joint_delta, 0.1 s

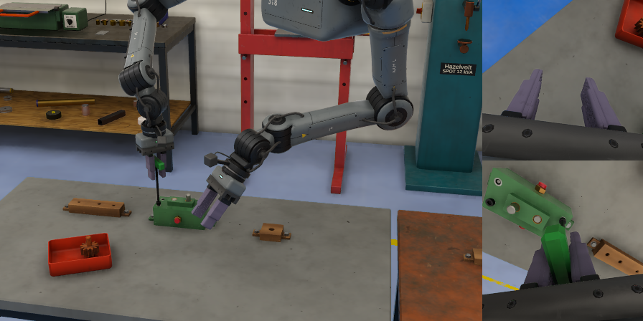R joints 53 52 -96 101 -57 -29 -133, 342 -271 161, 0 -1 -100, 100 -7 0, 22. L joints -23 -6 -27 103 27 -40 162, 388 54 181, 62 -11 -77, -17 -99 0, 52. Torso joints 751. Base. Camera 1119 1274 971, -52 -75 -41, -82 57 0

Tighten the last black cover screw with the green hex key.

R465506548498489493740479 B500500500
